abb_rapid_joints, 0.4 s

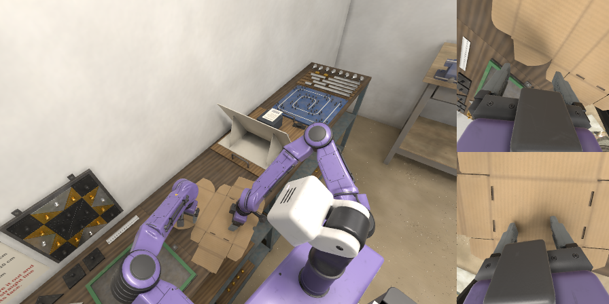R joints 120 34 47 126 -94 -49 74, 438 -74 19, 31 22 -92, 58 -82 0, 70. L joints 119 15 53 87 -51 -80 30, 570 88 94, 22 15 -96, -79 -56 -26, 90. Torso joints 672. Base. Camera 27 213 976, 56 -41 -72, -66 -74 -9
T_ROB_R: MoveAbsJ [119.7,33.8,46.7,125.9,-94.0,-49.0,74.0], vmax, fine, tool0;
T_ROB_R: g_MoveTo 69.8;
T_ROB_L: MoveAbsJ [119.1,15.3,53.1,86.7,-51.3,-80.0,29.6], vmax, fine, tool0;
T_ROB_L: g_MoveTo 90.0;
Set_torso [672.5];
Set_base [0.0,0.0,0.0];

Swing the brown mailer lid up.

T_ROB_R: MoveAbsJ [118.2,33.2,46.2,125.1,-95.2,-48.5,74.5], vmax, fine, tool0;
T_ROB_R: g_MoveTo 70.0;
T_ROB_L: MoveAbsJ [102.1,14.8,58.5,62.6,-39.2,-85.3,11.4], vmax, fine, tool0;
Set_base [0.2,0.0,0.0];
